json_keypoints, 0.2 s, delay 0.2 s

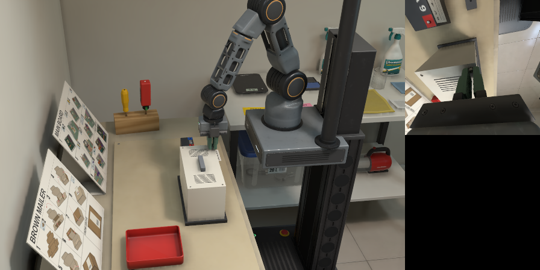R 346 112 976, 1 1 -100, -100 0 -1, 8. Base. Camera 595 1575 1920, -12 -84 -52, -99 13 2
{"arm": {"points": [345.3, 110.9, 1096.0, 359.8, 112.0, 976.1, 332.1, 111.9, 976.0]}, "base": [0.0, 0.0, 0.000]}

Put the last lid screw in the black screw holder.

{"arm": {"points": [345.3, 110.9, 1100.3, 356.0, 112.1, 980.3, 336.0, 112.0, 980.2]}}
